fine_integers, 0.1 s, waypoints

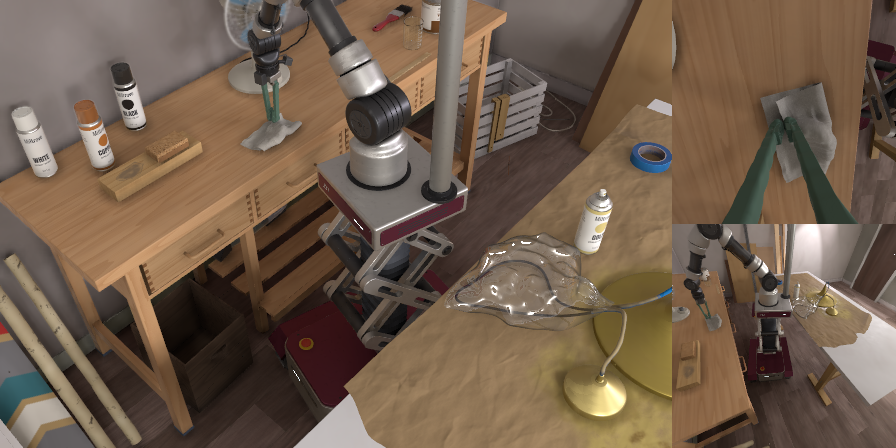R 119 -469 901, 0 0 -100, -41 91 0, 1. Camera 789 1157 2111, -34 -64 -69, -87 50 -3
11943,-46886,90078,-6548,30710,22,75

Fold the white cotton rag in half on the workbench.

12150,-48625,88463,-6535,30712,-80,0
